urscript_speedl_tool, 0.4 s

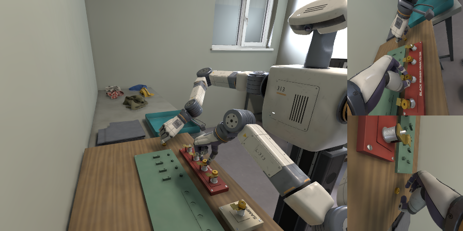R -51 430 797, -60 75 28, -42 0 -91, 14, tips 17 25 106, 18 65 107, 6 44 73, -10 40 65, -21 39 59. L 121 391 576, -4 100 0, 74 3 -67, 6, tips 15 -32 124, 15 -61 125, 7 -45 63, -10 -43 56, -22 -42 51. Base. Camera 457, 0 35 94, 100 0 0

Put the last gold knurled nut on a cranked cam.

speedl(in_tool([0.033, 0.001, 0.037, 0.00, -0.02, 0.01]), a=5) # right
rq_move(211) # right
set_thumb([0.000, 0.000, 0.000]) # right
set_index([-0.002, 0.004, 0.000]) # right
set_middle([0.000, 0.000, 0.000]) # right
set_ring([0.000, 0.001, 0.004]) # right
set_little([-0.001, -0.002, 0.002]) # right
speedl(in_tool([0.000, 0.000, 0.000, 0.00, 0.00, 0.00]), a=5) # left
rq_move(255) # left
set_thumb([0.000, 0.000, 0.000]) # left
set_index([0.000, 0.000, 0.000]) # left
set_middle([0.000, 0.000, 0.000]) # left
set_ring([0.000, 0.000, 0.000]) # left
set_little([0.000, 0.000, 0.000]) # left
set_base([0.000, 0.000, 0.000])
